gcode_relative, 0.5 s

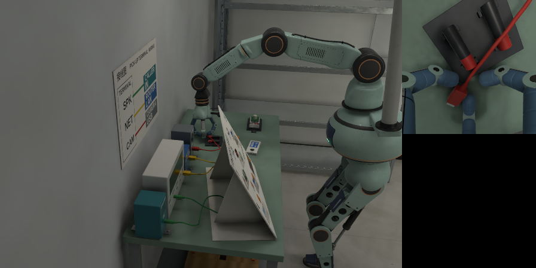R 623 46 7, -9 12 -99, 77 63 1, 30, tips 0 -23 132, 20 11 133, -20 11 133. Base. Camera 375 1609 797, 15 -89 -44, -99 -17 1

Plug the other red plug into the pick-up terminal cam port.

G91 G1 X-0.2 Y0.3 Z1.8 A1.4 B0.6 C1.0 S14.5
M100 (thumb) 0.0 7.6 0.9
M100 (index) -8.3 -4.2 0.0
M100 (middle) 8.3 -4.9 -0.1
